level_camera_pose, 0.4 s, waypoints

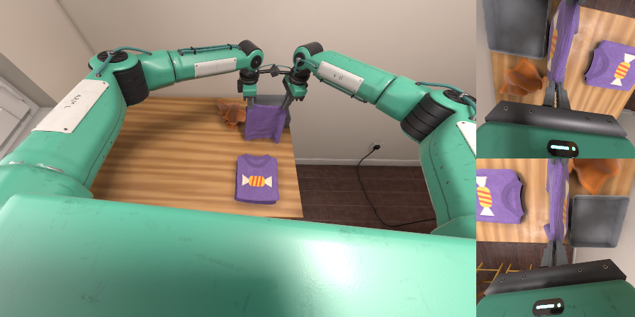R 193 558 570, -13 99 -3, -18 0 98, 5. L 49 557 575, 7 100 0, -3 1 -100, 5. Base. Head 6 60. Camera 765, 0 87 50, 100 0 0
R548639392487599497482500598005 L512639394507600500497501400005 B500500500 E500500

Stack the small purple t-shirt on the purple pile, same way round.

R535651372485599508492490599000 L499651374507599510497511401000
